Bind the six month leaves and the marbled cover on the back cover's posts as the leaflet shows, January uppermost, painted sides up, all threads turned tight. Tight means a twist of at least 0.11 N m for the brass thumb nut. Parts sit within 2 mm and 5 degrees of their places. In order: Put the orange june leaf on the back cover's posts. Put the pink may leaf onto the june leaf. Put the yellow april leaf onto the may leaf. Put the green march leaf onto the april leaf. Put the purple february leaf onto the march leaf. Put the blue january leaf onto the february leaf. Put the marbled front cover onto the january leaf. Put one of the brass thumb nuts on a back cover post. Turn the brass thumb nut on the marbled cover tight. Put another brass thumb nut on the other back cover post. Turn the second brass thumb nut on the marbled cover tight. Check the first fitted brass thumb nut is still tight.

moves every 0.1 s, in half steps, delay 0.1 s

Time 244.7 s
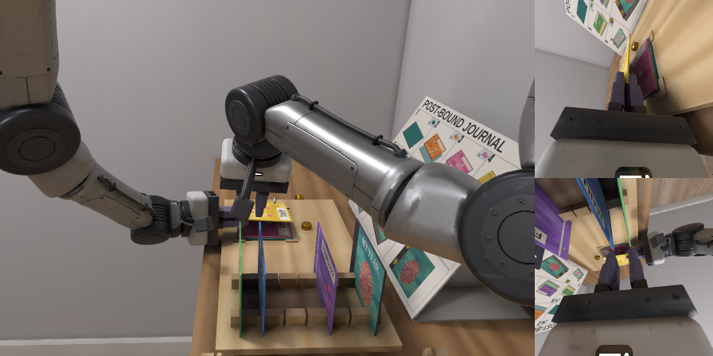C522 R498573401494593537400496492018e560538328 L496597447594508533498598482014e434533380

R490510457501500492500e513502497 L501498502514500502500
Re507502502 L501498502511500501500
R498500497 L500500500
hold
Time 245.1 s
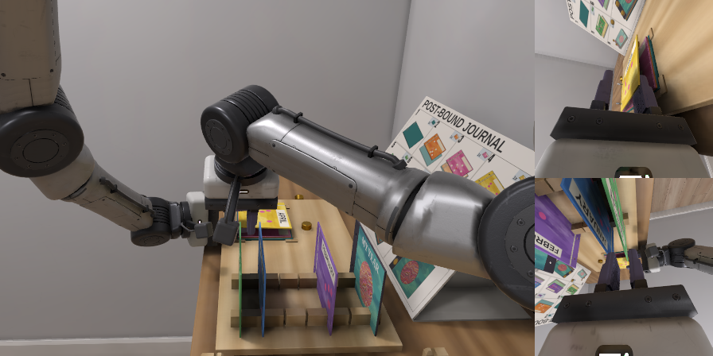C522 R496574395497593537400500492018e561538327 L496597447594507534497599490033e434533379

hold
hold
R500536500 L495500484
R500568500 L490498467
R500566497 L487500457
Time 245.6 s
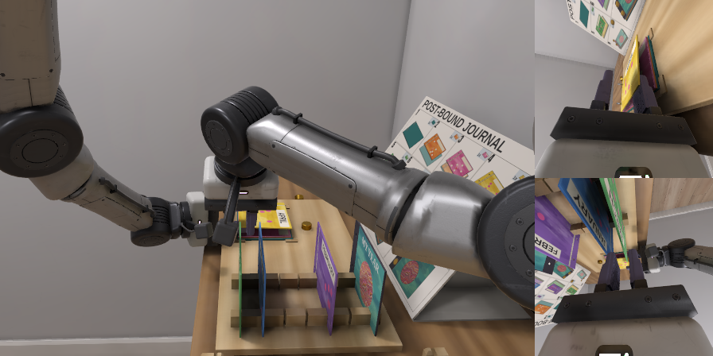C522 R496579395497593537400500492018e562539328 L495597445594507534497599490033e431534376

R500542500500500500482 L488498461
R501520502 L489498463
R500508500 L489498463
L493500475
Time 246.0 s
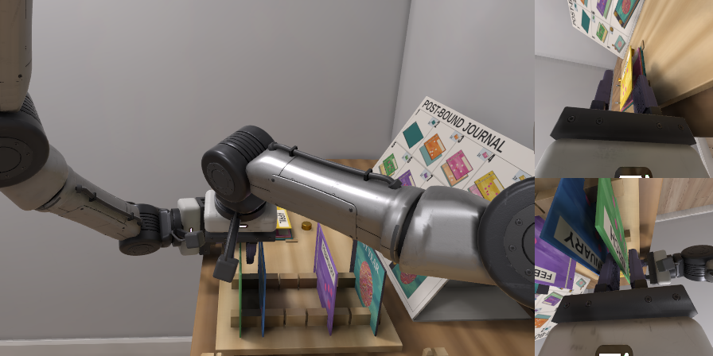C522 R496587395497593537400500492018e563539329 L493596437594507534496599490033e425534369

L497500492
hold
hold
R500500500
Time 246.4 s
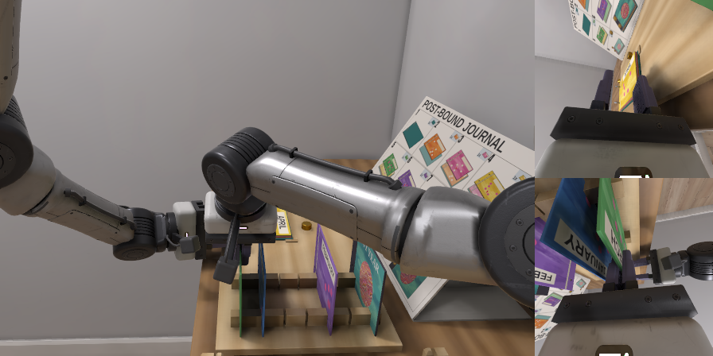C522 R496587395497593537400500492002e563539329 L492596435594507534497599490033e425534368

hold
hold
R500478503 L497490500502500493486
R500452503e497500500 L493478498500498484500
R499428511 L486466495499496476500
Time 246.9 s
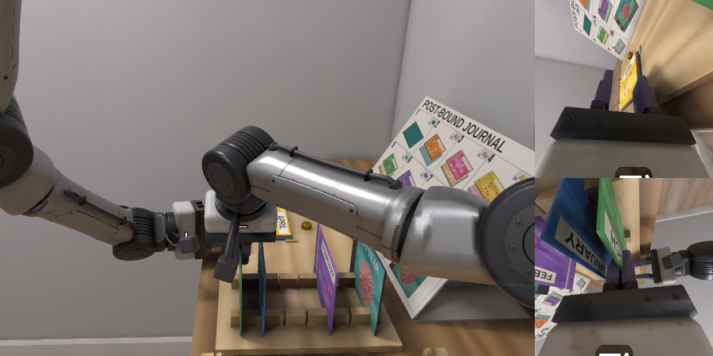C522 R496584395497593537400500492002e562539328 L492595435594503534500600491033e425534368

R499414524500500503500 L481460495499496470500
R503414536498502514500 L477460493500498464500
R513428546495502527500 L477462493500498464500
R519448551495502532500 L475462491501496466500
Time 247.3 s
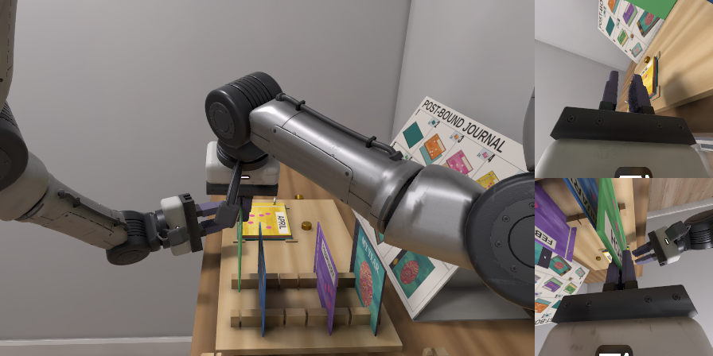C522 R497565402488593535401490493002e560539330 L487586433591479536526596490019e425535365

R518462552494502535500 L473464491499496470500
R515474552493502536500 L473472491500498477500
R515482552493502536500 L481478495500500484500
R515492555494504535500e521508530 L490488497501500492500
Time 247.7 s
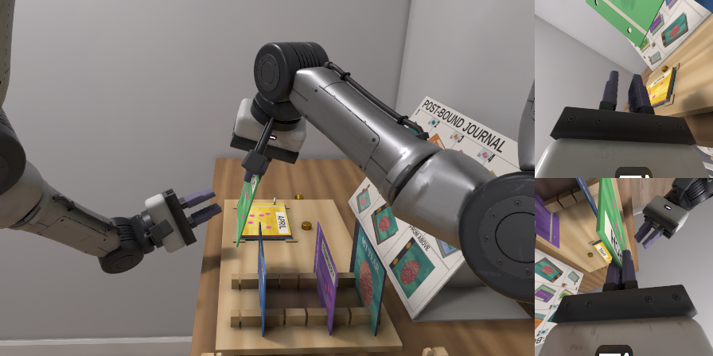C522 R500559412467589531406467495002e563541335 L482580432586465538541591491019e424535363

R514498553494504535500
R513502556493502536500
R510506555493502536500
R507512558493502536500
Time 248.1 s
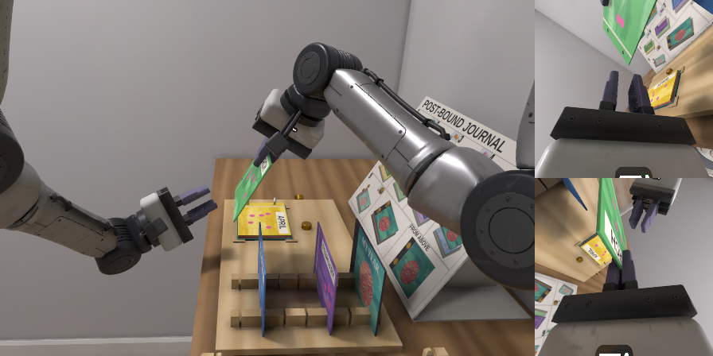C522 R503559424445579528418443499002e567542342 L481579431585463538543590491019e424535362

R504518558494504535500
R504522560494504535500
R502526564494502538500
R499532570494502538500
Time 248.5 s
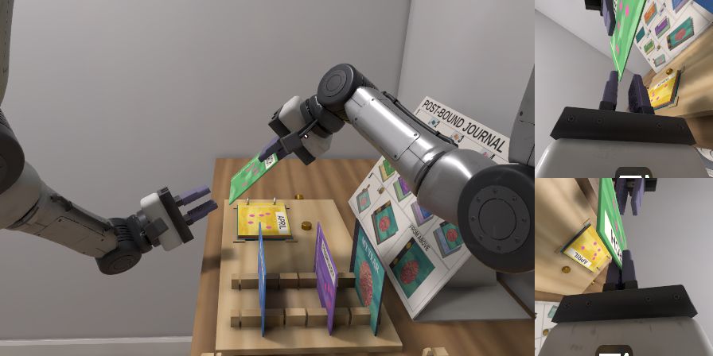C522 R504563436427563526435424504002e570543351 L481579431585463538543590491019e424535362

R496536572493504533500
R492532562495504527500
R493526546498502520500
R496516524
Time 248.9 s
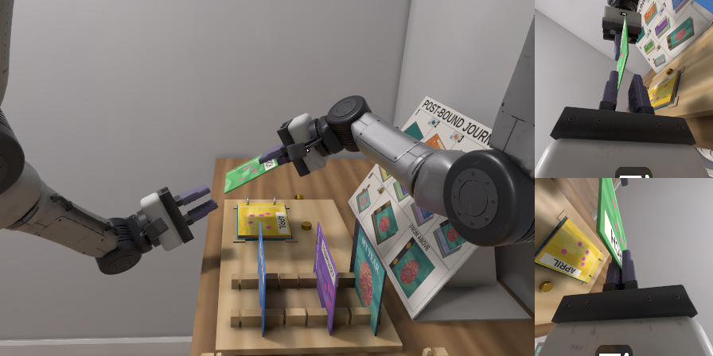C522 R503570451414545525456411509002e569543363 L481579431585463538543590491019e424535362

hold
hold
hold
hold
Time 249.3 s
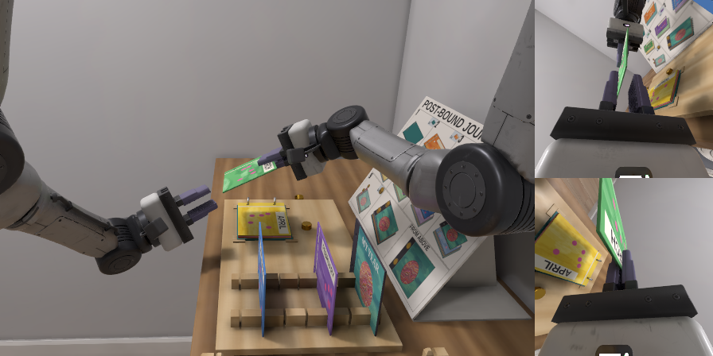C522 R503571452414544525456410509002e569543364 L481579431585463538543590491019e424535362

R500500500498500501500
L511494504
L531486514
L539484518
L535486516
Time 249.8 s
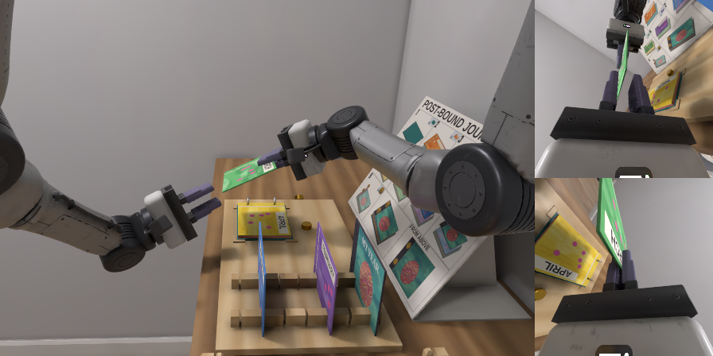C522 R503571452414544525457410510002e569543364 L486577434585463538543590491019e426535363

L520490510500500500480
L509494505
L504498502
hold
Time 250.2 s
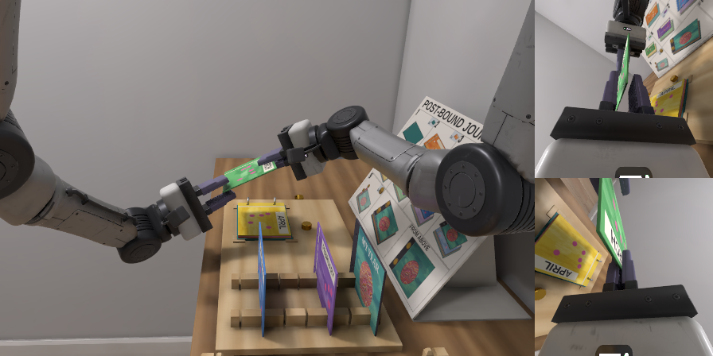C522 R503571452414544525457410510002e569543364 L489575435585463538543590491019e427535364

hold
hold
hold
hold
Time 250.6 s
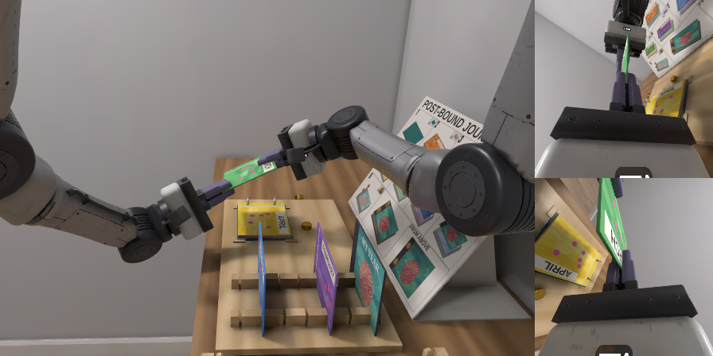C522 R503571452414544525457410509002e569543364 L489575435585463538543590491002e427535364

hold
R500500500500500500516
hold
hold
hold
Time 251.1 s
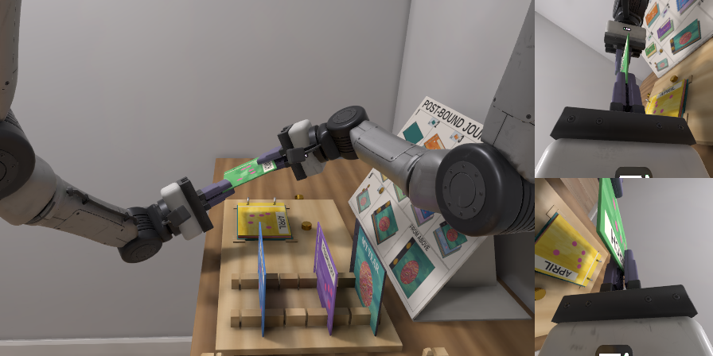C522 R503571452414544525457410509018e569543364 L489575435585463538543590491002e426535364

hold
hold
R509496498
R528486496
R540484496503500490500 L504510502499500506500
